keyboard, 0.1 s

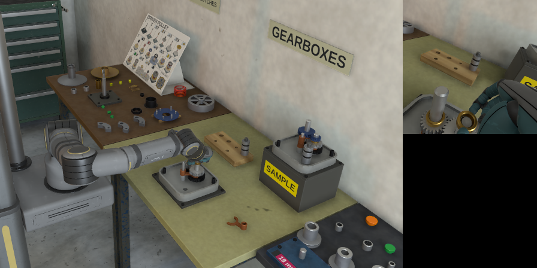R 41 854 1249, -23 90 36, 85 0 53, 13, tips 14 21 91, 14 56 92, 5 37 58. Base. Camera 947, 3 51 86, 100 -6 0

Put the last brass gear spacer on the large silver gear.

> f6 x1
